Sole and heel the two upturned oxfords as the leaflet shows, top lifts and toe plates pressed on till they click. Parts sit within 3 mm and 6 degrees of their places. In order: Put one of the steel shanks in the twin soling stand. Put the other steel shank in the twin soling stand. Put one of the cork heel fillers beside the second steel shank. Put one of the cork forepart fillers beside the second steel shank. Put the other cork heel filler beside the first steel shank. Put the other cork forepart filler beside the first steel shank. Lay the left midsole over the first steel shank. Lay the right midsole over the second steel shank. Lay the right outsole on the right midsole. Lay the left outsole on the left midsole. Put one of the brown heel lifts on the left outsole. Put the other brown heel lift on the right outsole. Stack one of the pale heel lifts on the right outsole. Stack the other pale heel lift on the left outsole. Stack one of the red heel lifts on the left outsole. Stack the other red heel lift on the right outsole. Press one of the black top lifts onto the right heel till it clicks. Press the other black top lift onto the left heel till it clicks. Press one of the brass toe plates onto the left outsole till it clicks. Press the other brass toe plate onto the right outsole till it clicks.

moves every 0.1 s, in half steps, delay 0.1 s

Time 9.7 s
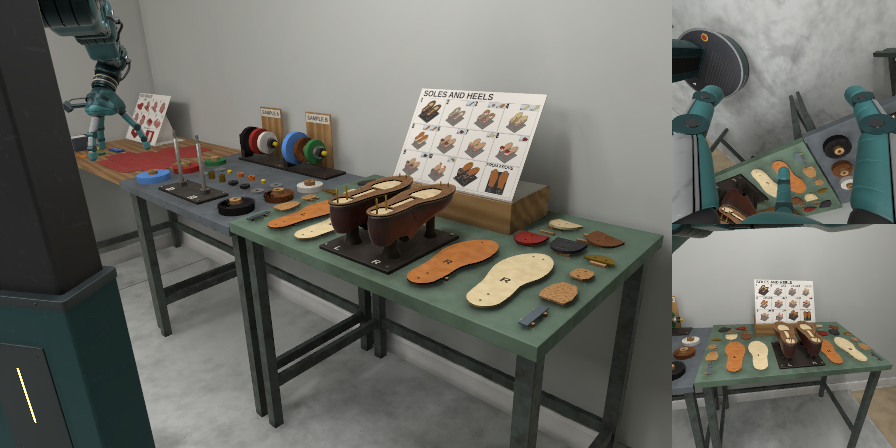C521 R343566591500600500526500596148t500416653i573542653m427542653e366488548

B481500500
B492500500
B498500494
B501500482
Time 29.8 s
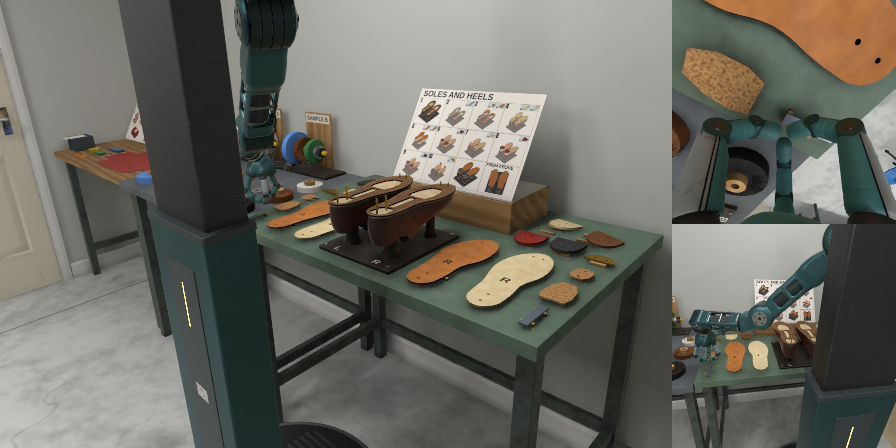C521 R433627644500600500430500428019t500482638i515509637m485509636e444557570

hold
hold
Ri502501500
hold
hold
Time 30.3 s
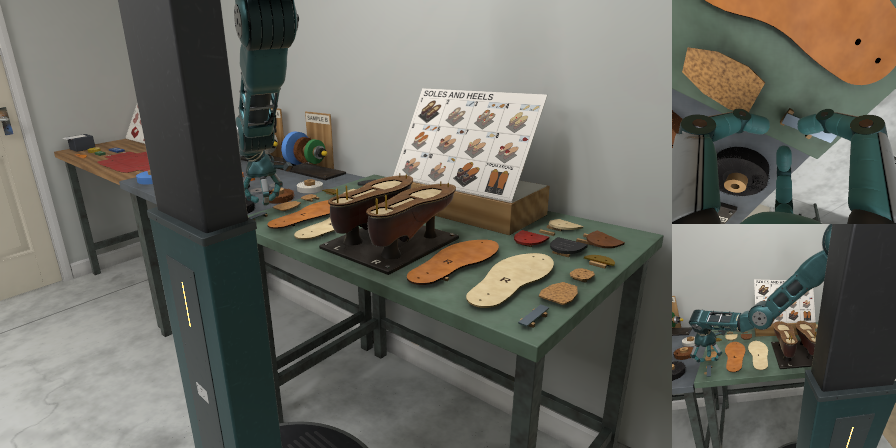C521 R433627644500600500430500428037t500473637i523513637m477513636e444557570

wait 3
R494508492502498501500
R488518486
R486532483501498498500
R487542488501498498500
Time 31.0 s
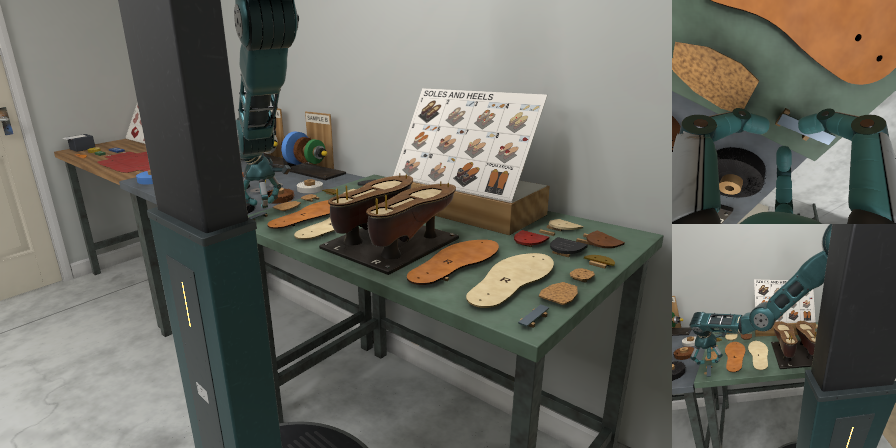C521 R431630641500600501431501427037t500473637i523513637m477513636e443558569

R492538493500498500500
R499526498
R502512501
hold
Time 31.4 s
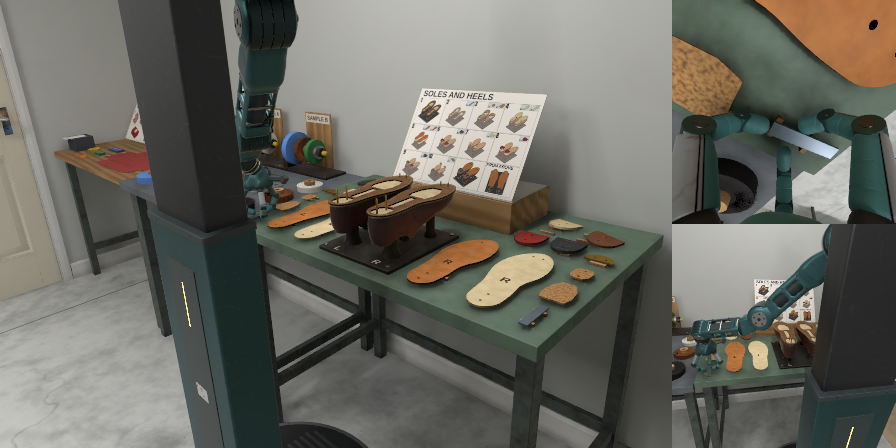C521 R430636640500600500432500427037t500473637i523513637m477513636e442556570

hold
hold
hold
R500498500
hold
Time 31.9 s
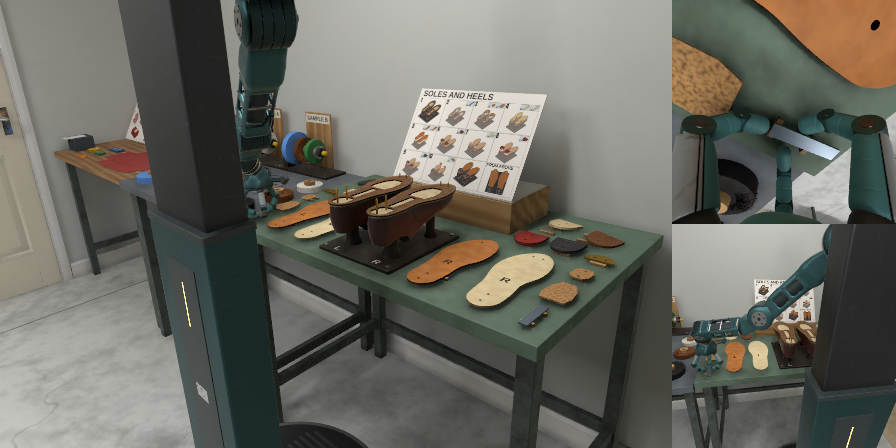C521 R430636641500600501432501427037t500473637i523513637m477513636e442556570

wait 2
Rt500506500i495497500m504498500
hold
Rm504498500
Rt500503500i495497500m504498500
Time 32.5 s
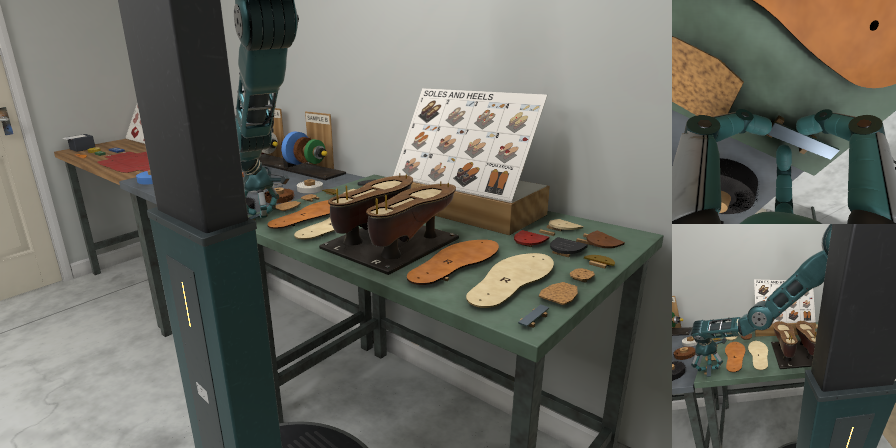C521 R430636641500600501432501427029t500478637i519511637m480512636e442556570

Rt500503500i495497500m504498500
Rt500503500i495497500m504498500
Rt500498500i495497500m504498500
Rt500500499i499499499m501499499
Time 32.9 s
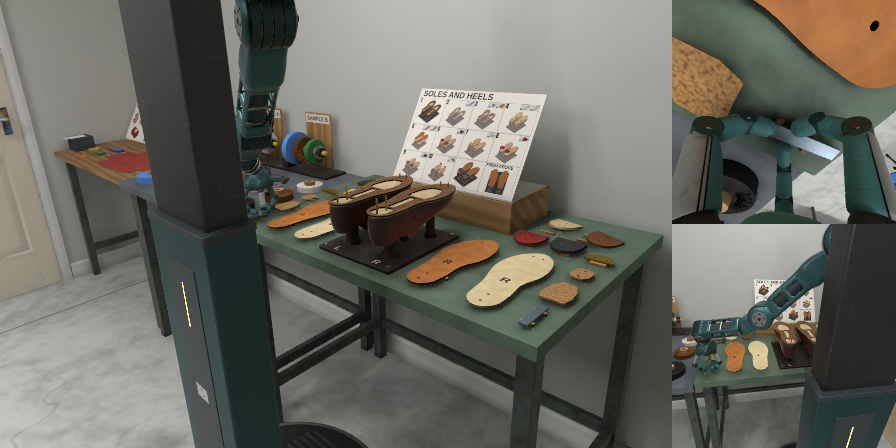C521 R431636641500600501432501427021t500480637i515509637m483510637e442556570

Rt500502498i497498497m503498498
Rt500504498i496497496m504497497
hold
R502500501
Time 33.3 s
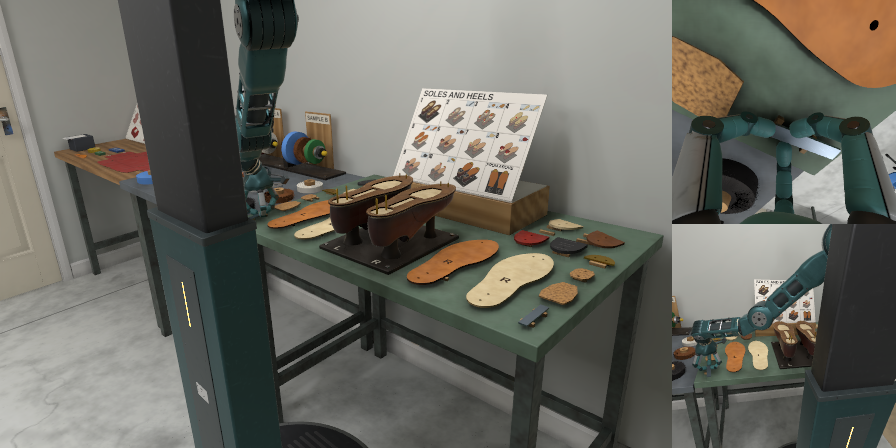C521 R430636641500600501432501427020t500481636i514508637m483510637e442556570

R502498501m505497497
R500494500
R500484500
R500470500
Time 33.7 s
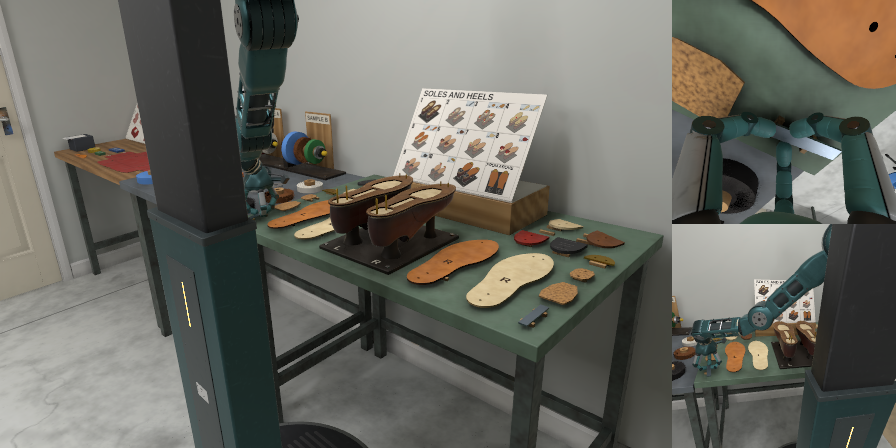C521 R430635641500600501432501427020t500481636i514508636m483510637e443557569

R501462498
R501460498
R500468500
hold
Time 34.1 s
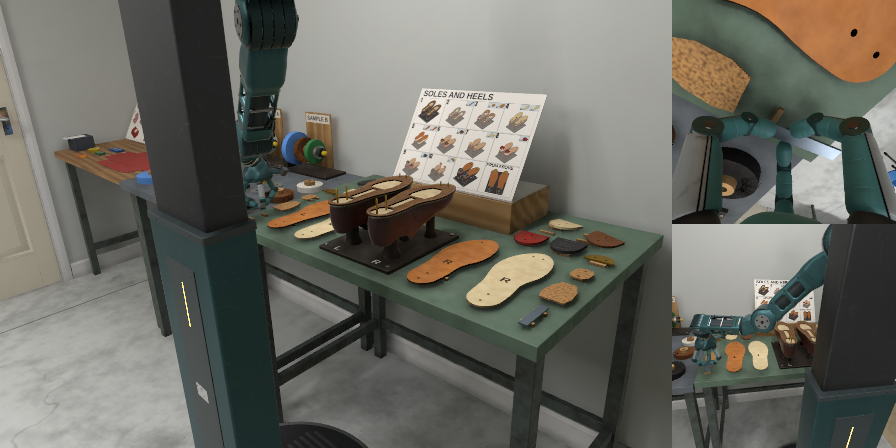C521 R431627641500600501432501427020t500481636i514508636m483510637e444559567

hold
hold
hold
B496500500
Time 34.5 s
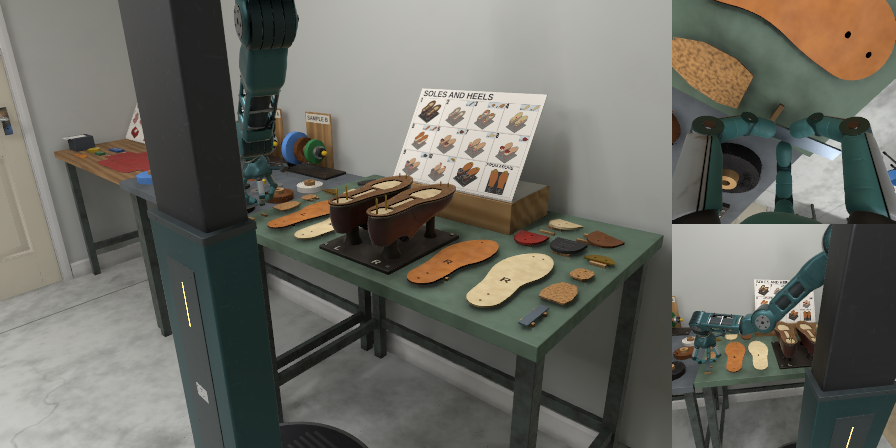C521 R431626641500600501432501427020t500481636i514508636m483510637e444559567

B484500500
B470500500
B464500500
B471500501
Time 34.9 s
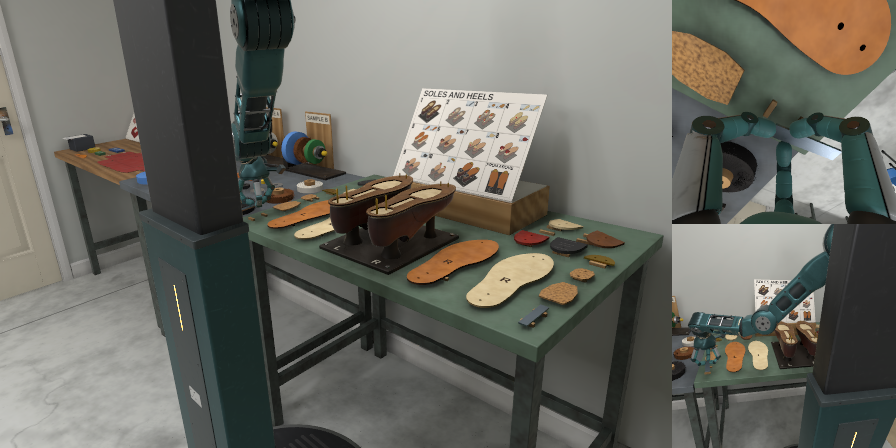C521 R425627636500600500432500427020t500481636i514508636m483510637e436559560

B485500501
hold
hold
hold
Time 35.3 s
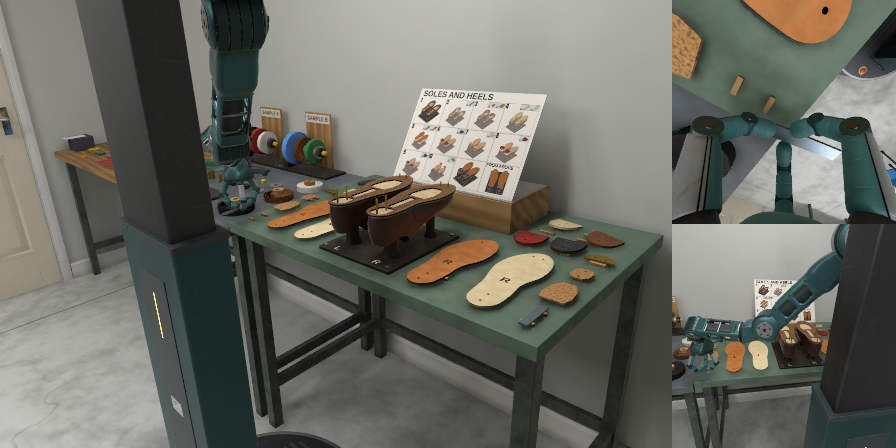C521 R419626631501600501432501427020t500481636i514508636m483510637e433559558

hold
hold
hold
hold
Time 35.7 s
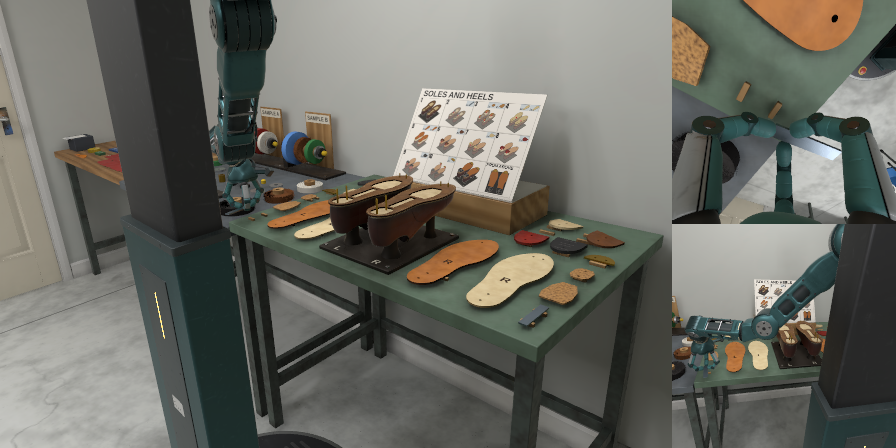C521 R420626631500600501432501427020t500481636i514508636m483510637e433559558

hold
R516496503
R527486500
R551472497501502498500
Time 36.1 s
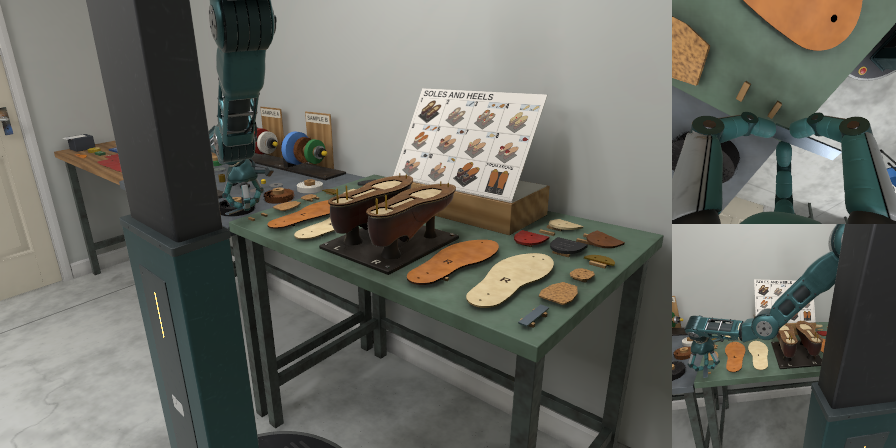C521 R422626632500600500432500427020t500481636i514508636m483510637e435560557

R575460496502504499500
R597456492502504499500
R606454489501504498500
R605452484501506498500i496499498m506498496
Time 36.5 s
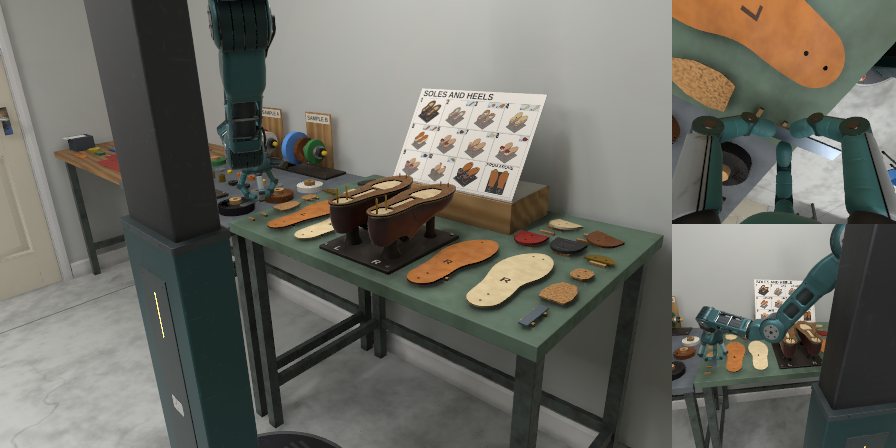C521 R438618630501600502430502428020t500481636i514508636m483510637e444565552

R603452479
R602454475501504498500
R602456468501504498500
R601458464501506498500
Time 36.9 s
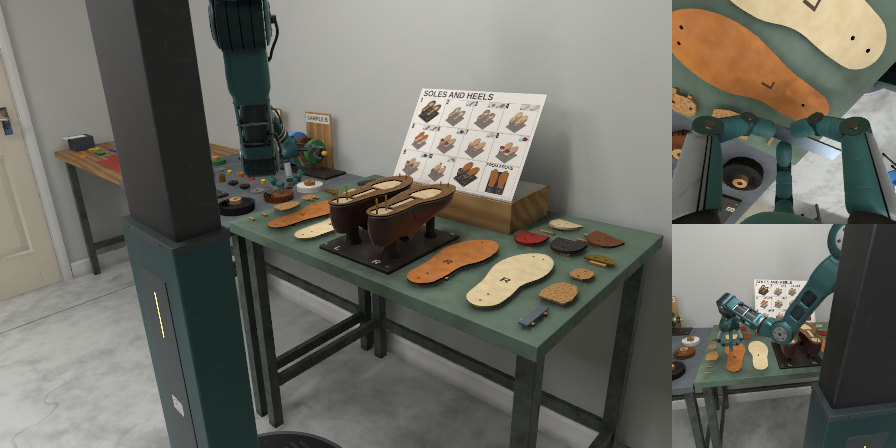C521 R460608626502600503428504431020t500481636i514508636m483510637e453569548

R600462460501506498500
R600464453501506496500
R596468446501506496500
R594474439501506498500
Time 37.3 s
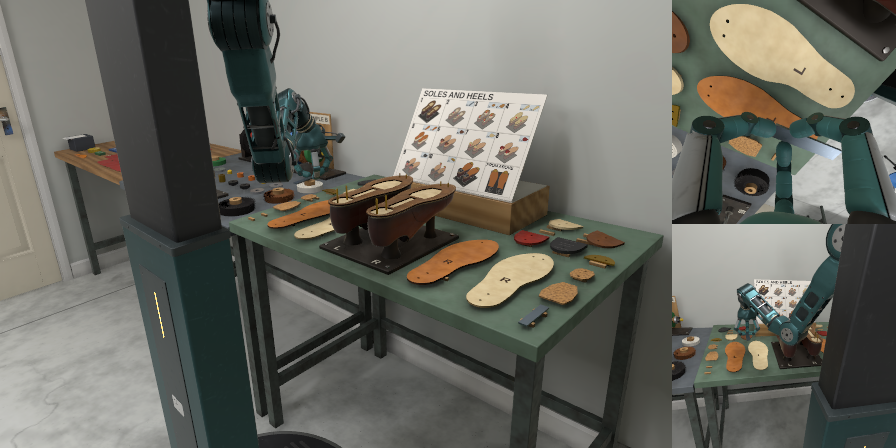C521 R482600616504600504425506434020t500481636i514508636m483510637e460571542

R593482436501504498500i496499498m506498496
R585490434501504498500i496499498m506498496
R573496439501504498500i496499498m506498496
R552500453501504498500i496499498m506498496
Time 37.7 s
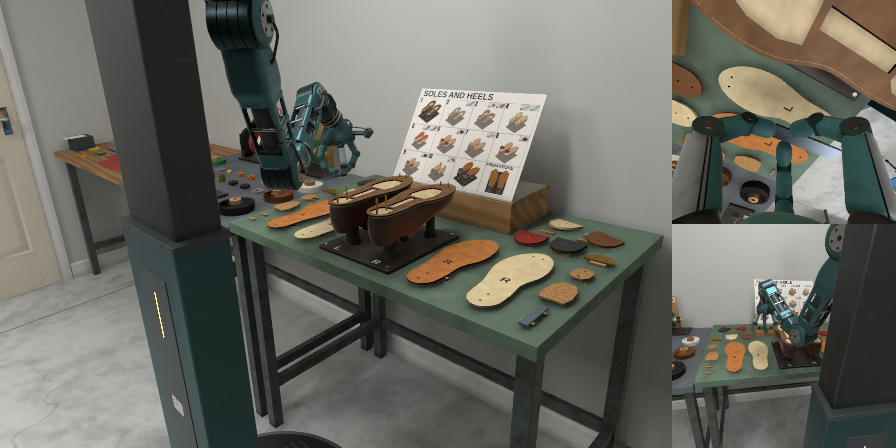C521 R499596604505600505423507436020t500481636i514508636m483510637e464573536

R530500470i496499498m506498496
R513500485501502498500i496499498m506498496
Ri496499498m506498496
Ri496499498m506498496
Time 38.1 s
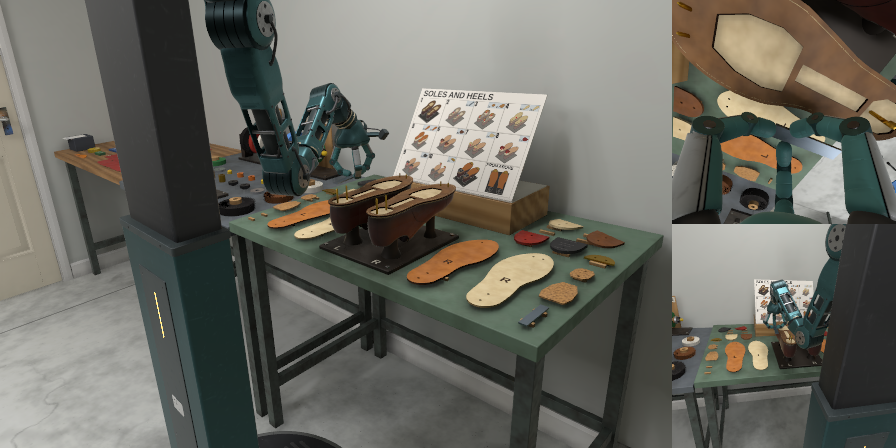C521 R506596597506600506422508438020t500481636i514508636m483510637e466575531

Ri496499498m506498496
R501500498i496499498m506498496
R507500492t500501499i496499498m506498496
R515500484i496499498m506498496
